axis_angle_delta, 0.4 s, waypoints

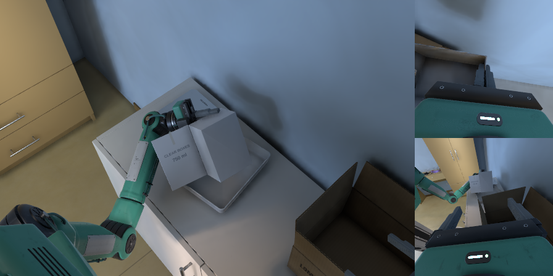R 575 -226 1161, 8 95 -30, 100 -8 1, 110. L 671 357 998, 63 -68 37, 10 55 83, 2. Camera 176 -269 1987, 34 47 -81, 76 -65 -5

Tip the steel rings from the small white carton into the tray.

right position: 0.0 0.1 0.0
left position: 0.1 2.0 -1.3; rotation: -0.99 0.07 0.11 8.0; gripper: 0.1
